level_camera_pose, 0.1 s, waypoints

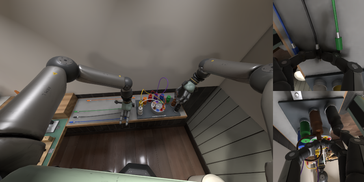R 307 541 458, -55 81 -20, 17 -12 -98, 0, tips 0 -5 141, 23 42 151, 0 12 146, -23 41 148. L -67 663 392, -2 100 -6, 26 6 96, 9, tips 0 15 129, 23 -102 129, 0 -12 131, -23 -100 132. Base. Camera 1515, 0 72 69, 100 0 0
R577635364445581480517488402000t500500500i500500500m500500500r500500500 L483666348498600494526506596009t500500500i500500500m500500500r500500500 B500500500

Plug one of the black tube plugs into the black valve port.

R577638364446582480517487402000t500513494i500496499m500478490r500496499 L483666348498600494525506597000t500492495i500505504m500514491r500502501 B500501500
